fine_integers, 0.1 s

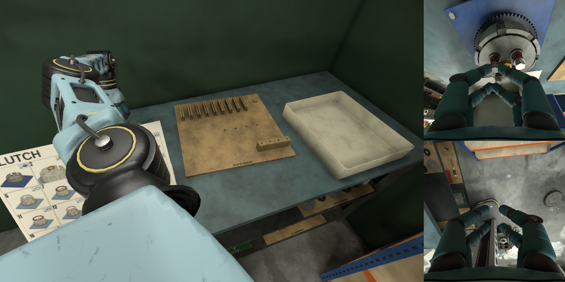R 434 -258 274, 0 0 -100, -30 -96 0, 15, tips 19 -16 131, 19 15 131, -19 16 131, -19 -16 131. L 71 714 120, -18 -35 -92, 89 -46 0, 6, tips 18 12 130, 19 -11 131, -19 -8 129, -19 2 128. Base. Head 58 49. Camera 92 68 640, 34 56 -75, 85 -52 0
43365,-25847,27371,31037,-4708,50,1474,1860,-1557,13064,1857,1538,13099,-1857,1576,13071,-1857,-1564,13070,7099,71355,12037,24651,15084,-5015,633,1841,1193,12996,1857,-1061,13082,-1857,-786,12905,-1857,182,12843,0,0,0,10204,8498

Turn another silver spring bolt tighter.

43375,-25848,27366,31044,-4709,49,1474,1861,-1559,13042,1857,1524,13093,-1857,1577,13073,-1857,-1533,13026,6897,71520,12041,26246,12806,-5302,0,1840,-918,11873,1857,2441,10684,-1857,2101,10912,-1857,-2490,10771,11,-21,-2,10186,8496
